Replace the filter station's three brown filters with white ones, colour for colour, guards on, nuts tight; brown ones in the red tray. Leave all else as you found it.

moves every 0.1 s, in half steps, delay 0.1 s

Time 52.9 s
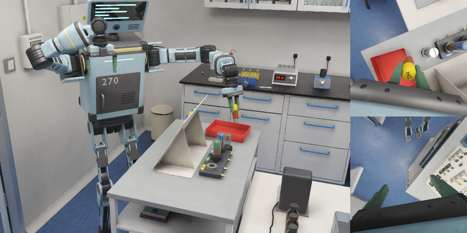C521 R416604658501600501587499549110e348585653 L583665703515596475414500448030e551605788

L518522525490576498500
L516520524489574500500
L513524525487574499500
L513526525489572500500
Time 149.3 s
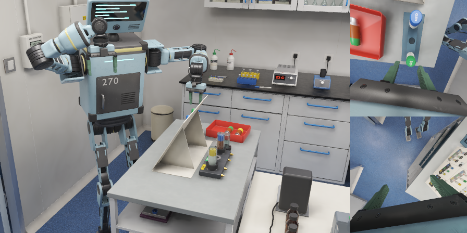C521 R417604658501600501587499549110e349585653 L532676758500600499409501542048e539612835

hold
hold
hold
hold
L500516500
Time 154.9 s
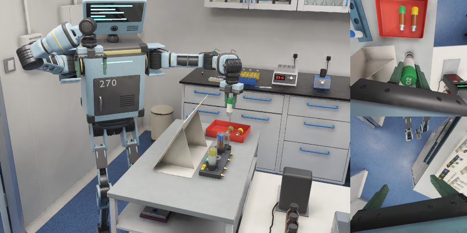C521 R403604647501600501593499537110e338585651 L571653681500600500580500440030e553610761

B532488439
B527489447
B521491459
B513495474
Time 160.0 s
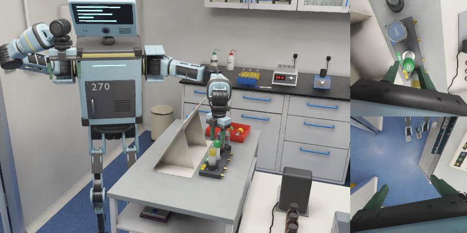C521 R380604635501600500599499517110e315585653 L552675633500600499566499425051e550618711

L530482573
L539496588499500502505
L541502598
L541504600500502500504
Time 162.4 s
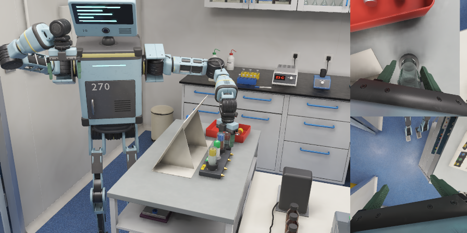C521 R380604635501600500599499517110e315585653 L569703676500600500566500425064e557617747

hold
hold
L500500500500500500464
hold
hold
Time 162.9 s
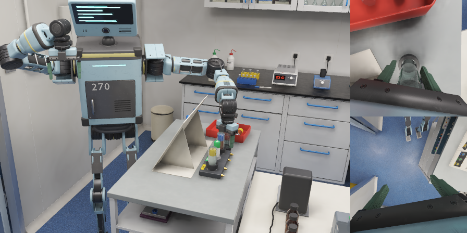C521 R380604635501600500599499517110e315585653 L569703676500600500566500425063e557617747

hold
hold
hold
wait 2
L500476500
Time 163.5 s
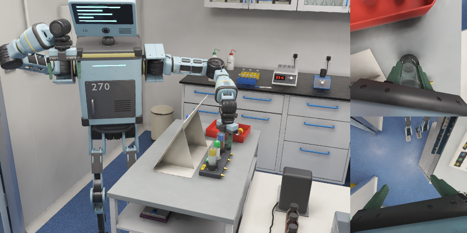C521 R380604635501600501599499517110e315585653 L569703676500600500566500425039e557617747

L500450500
L500426500
L500410500
L500400500
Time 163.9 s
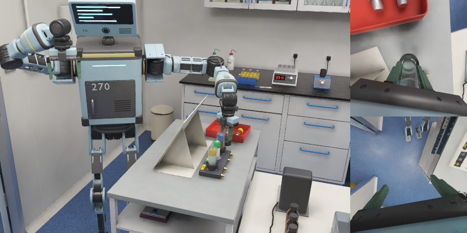C521 R380604635501600500599499517110e315585653 L569688676500600499566499425039e557614751

L499402497
L498412495
L496424490
L492430477
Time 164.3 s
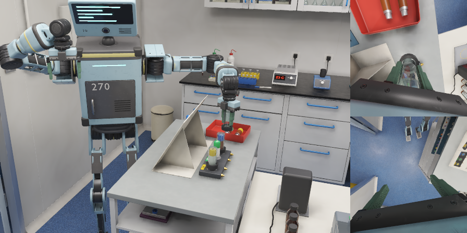C521 R380604635501600501599499517110e315585653 L569670676500600499566499425039e557612753

L487436464
L478440445
L472446427
L467464414
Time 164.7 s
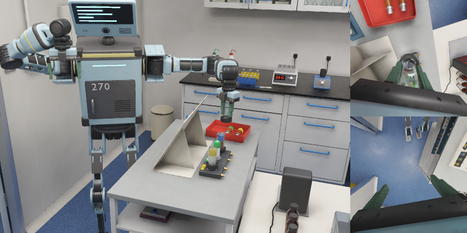C521 R380604635501600500599499517110e315585653 L565656666500600500566500425039e557613745

L463484406e489502408
L462494404
L462496406
L464502415
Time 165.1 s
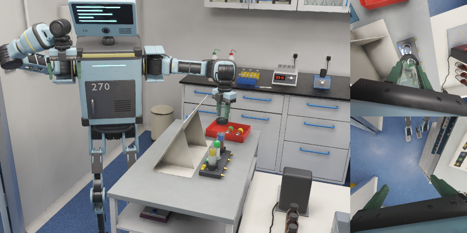C521 R380604635501600500599499517110e315585653 L557652646500600500566500425039e555614724

L471504429
L483512454
L492518477
L499514493
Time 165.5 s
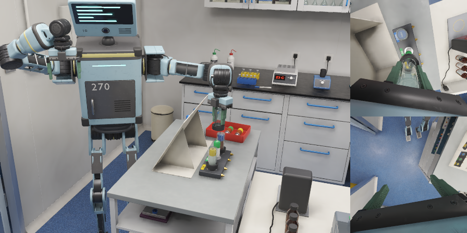C521 R380604635501600500599499517110e315585653 L552654633500600500566500425039e550615709

L500504500
hold
hold
hold
Le500492500
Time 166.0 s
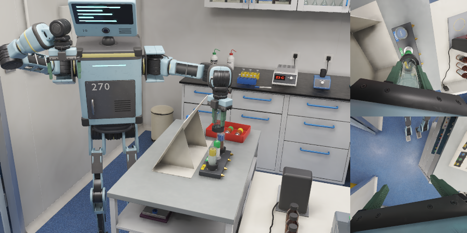C521 R380604635501600500599499517110e315585653 L552655633500600500566500425039e550615709

L500500500e501480503
Le503474503
Le503474503
R500500500 Le501474503
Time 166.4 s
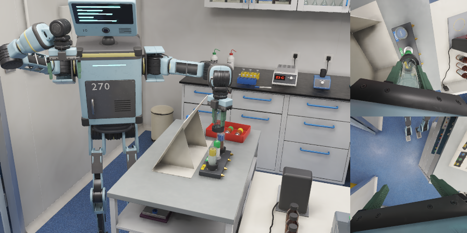C521 R380604635501600501599499517110e315585653 L552655633500600500566500425039e550612709

Le499472502
Le499472502
Le498474499
Le497474501
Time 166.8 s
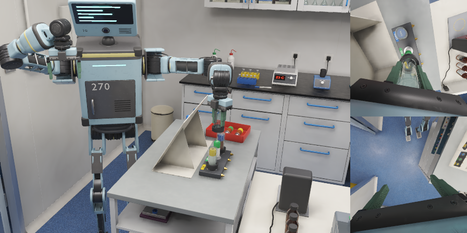C521 R380604635501600500599499517110e315585653 L552655633500600500566500425039e550606710

Le496472498
Le496474498
Le496472500
Le494472498
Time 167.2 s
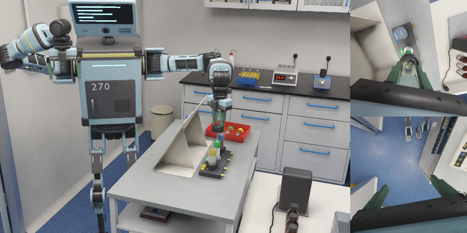C521 R380604635501600501599499517110e315585653 L552655633500600500566500425039e549600710

hold
hold
hold
hold
L502522501e500500500
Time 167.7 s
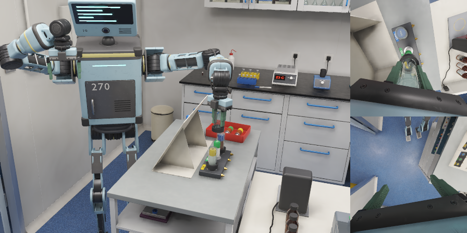C521 R380604635501600501599499517110e315585653 L552655632500600500566500425039e548597710

L502548501
L499572502
L499588502
L500598500
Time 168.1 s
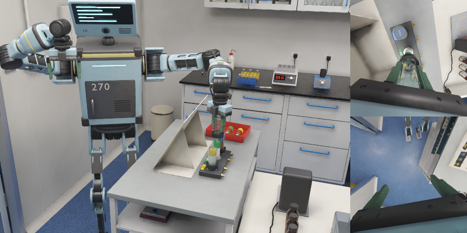C521 R380604635501600500599499517110e315585652 L552665632500600500566500425039e549599709

L500598500
L500586500
L500570500
L500546500
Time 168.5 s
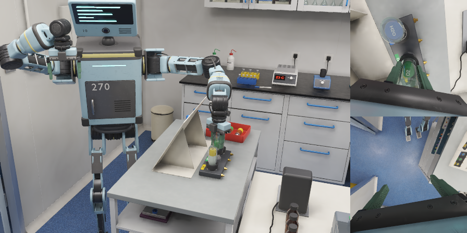C521 R380604635501600500599499517110e315585652 L552688632500600500566500425039e548609705

L499528502
L500512500
hold
hold
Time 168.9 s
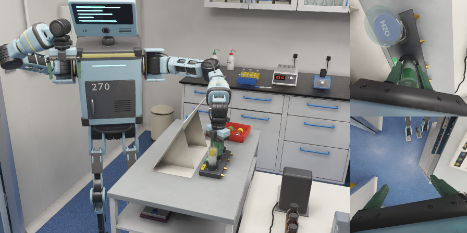C521 R380604635501600500599499517110e315585653 L552692633500600499566499425039e548610705

hold
hold
L499502502
L499498502
L501500503
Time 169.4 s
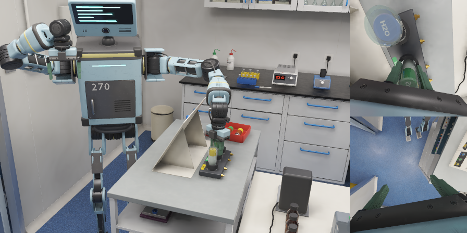C521 R380604635501600501599499517110e315585652 L552692633500600499566499425039e548610705

L501502503
hold
L500504500
hold
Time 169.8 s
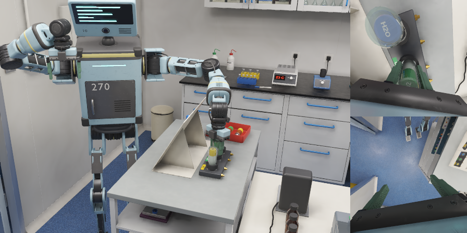C521 R380604635501600500599499517110e315585652 L552692633500600499566499425039e548610705

hold
hold
L500500500
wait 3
L501500498500500500527
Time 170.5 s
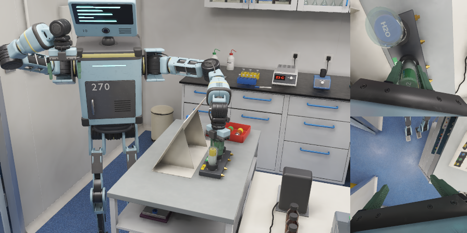C521 R380604635501600501599499517110e315585652 L552692633500600500566500425039e548610705

hold
L500500500
hold
hold
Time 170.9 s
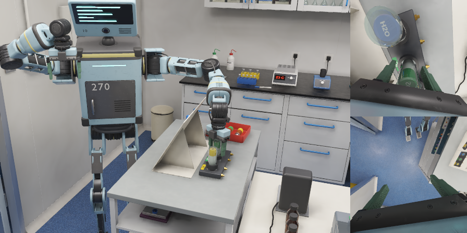C521 R380604635501600500599499517110e315585652 L552692633500600500566500425066e548610705

hold
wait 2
L498510499500470500500
L498516499500446500480
L498512499500460500500
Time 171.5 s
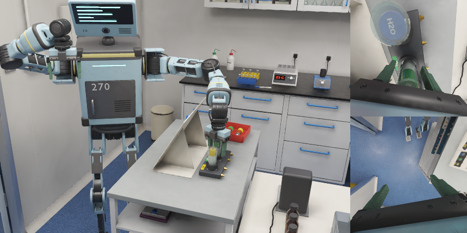C521 R380604635501600500599499517110e315585652 L552693633500600500576500435066e548610705

hold
hold
L500500500500508500500
L498500499500548500500e503510503
